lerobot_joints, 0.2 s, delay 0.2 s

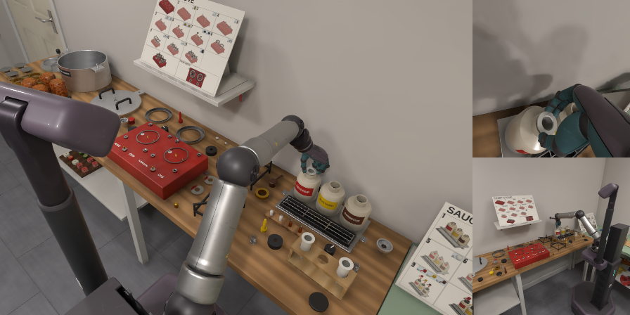R joints -17 45 -10 58 -28 58 67, 729 57 141, 0 0 -100, 71 -70 0, 33, tips 16 22 124, 24 70 125, 6 69 125, -10 43 56, -22 42 51. Torso joints 615. Base. Camera -149 -268 942, 60 47 -65, 65 -76 5
{"j1.pos": -17.2, "j2.pos": 45.3, "j3.pos": -9.9, "j4.pos": 58.0, "j5.pos": -27.6, "j6.pos": 58.0, "j7.pos": 67.2, "grip.pos": 34, "thumb_x.pos": 15.6, "thumb_y.pos": 21.7, "thumb_z.pos": 124.3, "index_x.pos": 23.9, "index_y.pos": 69.5, "index_z.pos": 125.4, "middle_x.pos": 6.3, "middle_y.pos": 69.5, "middle_z.pos": 124.8, "ring_x.pos": -9.9, "ring_y.pos": 43.0, "ring_z.pos": 55.7, "little_x.pos": -21.8, "little_y.pos": 41.8, "little_z.pos": 50.8, "t1.pos": 615.5, "forward.pos": 0.0, "left.pos": 0.0, "turn_left.pos": 0.0}

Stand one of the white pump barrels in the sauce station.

{"j1.pos": -17.2, "j2.pos": 45.3, "j3.pos": -9.8, "j4.pos": 58.0, "j5.pos": -27.6, "j6.pos": 58.1, "j7.pos": 67.2, "grip.pos": 50, "thumb_x.pos": 15.5, "thumb_y.pos": 12.1, "thumb_z.pos": 124.5, "index_x.pos": 24.1, "index_y.pos": 80.2, "index_z.pos": 125.5, "middle_x.pos": 6.3, "middle_y.pos": 80.2, "middle_z.pos": 125.0, "ring_x.pos": -9.9, "ring_y.pos": 42.0, "ring_z.pos": 57.7, "little_x.pos": -21.1, "little_y.pos": 41.0, "little_z.pos": 51.4, "t1.pos": 615.5, "forward.pos": 0.0, "left.pos": 0.0, "turn_left.pos": 0.0}
